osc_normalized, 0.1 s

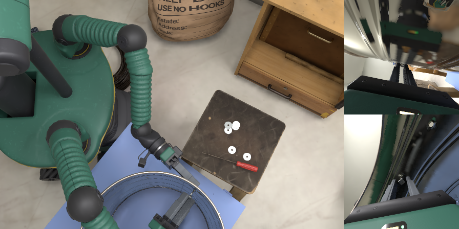R 459 -419 802, 65 76 0, 45 -39 -80, 32. L 486 -371 802, 67 -75 -1, 2 3 -100, 13. Base. Camera 403 -496 2012, 2 29 -96, 100 -5 0

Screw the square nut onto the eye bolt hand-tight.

[0.000, -0.002, 0.002, -0.222, -0.256, -0.003, 0.42, 0.000, 0.000, 0.000, 0.000, 0.000, 0.000, 0.99, 0.000, 0.000, 0.000]
